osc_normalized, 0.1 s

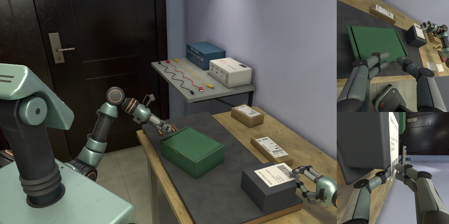R 703 -332 132, 46 85 -25, 11 22 97, 7, tips 0 -11 144, 12 13 146, -12 13 145. L 611 134 209, 39 -72 -58, -58 -68 45, 17, tips 0 17 145, 12 -16 147, -12 -16 146. Base. Camera -116 -427 772, 70 53 -47, 59 -80 -3

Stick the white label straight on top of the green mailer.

[0.003, -0.001, -0.003, 0.000, 0.000, 0.000, 0.78, 0.000, 0.000, 0.000, 0.000, 0.000, 0.000, 0.000, 0.000, 0.000, 0.000, 0.000, 0.000, 0.000, 0.000, 0.000, 0.73, 0.000, 0.000, 0.000, 0.000, 0.000, 0.000, 0.000, 0.000, 0.000, 0.000, 0.000, 0.000]
